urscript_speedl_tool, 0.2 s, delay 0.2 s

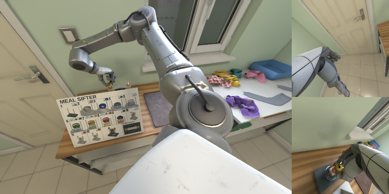R -252 406 536, 0 100 0, 64 0 76, 21, tips 15 31 134, 26 69 135, 6 68 135, -11 47 60. L -620 255 -161, 0 100 0, 78 0 -62, 104, tips 9 10 133, 25 -112 135, 6 -113 135, -11 -113 131. Base. Head -51 45. Camera 626, 0 71 71, 100 0 0

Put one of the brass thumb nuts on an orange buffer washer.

speedl(in_tool([0.000, -0.001, 0.022, 0.00, 0.00, 0.00]), a=5) # right
rq_move(239) # right
set_thumb([-0.005, 0.005, -0.004]) # right
set_index([0.000, 0.000, 0.000]) # right
set_middle([0.000, 0.000, 0.000]) # right
set_ring([0.000, 0.000, 0.000]) # right
speedl(in_tool([0.000, 0.000, 0.000, 0.00, 0.00, 0.00]), a=5) # left
rq_move(0) # left
set_thumb([0.000, 0.000, 0.000]) # left
set_index([0.000, 0.000, 0.000]) # left
set_middle([0.000, 0.000, 0.000]) # left
set_ring([0.000, 0.000, 0.000]) # left
set_base([0.000, 0.000, 0.00])
set_head([0.00, 0.00])
